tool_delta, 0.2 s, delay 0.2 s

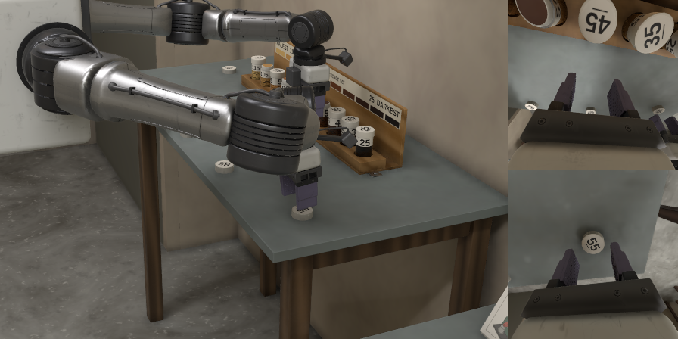R 90 652 1346, 9 100 4, 39 0 -92, 53. L 124 595 1661, 1 100 1, 39 1 -92, 53. Base. Camera 1518, 0 41 91, 100 -1 0

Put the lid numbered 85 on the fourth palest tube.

R500500504500500500500 L408512521500499500500 B500500500
